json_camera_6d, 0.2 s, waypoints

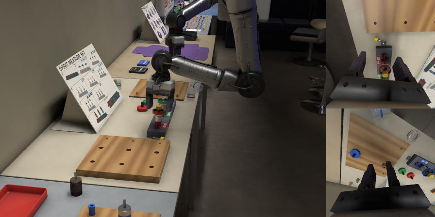R 58 -262 2098, -2 93 36, 45 33 -83, 28. L -13 -8 1573, -5 95 30, -94 -14 31, 68. Base. Camera 701, 2 -93 -36
{"right": {"position": [0.058, -0.262, 2.098], "rotation": [0.892, -0.146, 0.428, 0.452, 0.332, -0.828], "gripper": 0.028}, "left": {"position": [-0.013, -0.008, 1.573], "rotation": [-0.340, 0.272, -0.900, -0.939, -0.145, 0.311], "gripper": 0.068}, "base": [0.000, 0.000, 0.000]}

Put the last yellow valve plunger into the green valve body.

{"right": {"position": [0.057, -0.262, 2.098], "rotation": [0.892, -0.146, 0.428, 0.452, 0.332, -0.828], "gripper": 0.028}, "left": {"position": [-0.016, 0.026, 1.574], "rotation": [-0.276, 0.334, -0.901, -0.961, -0.120, 0.250], "gripper": 0.068}, "base": [0.000, 0.000, 0.000]}
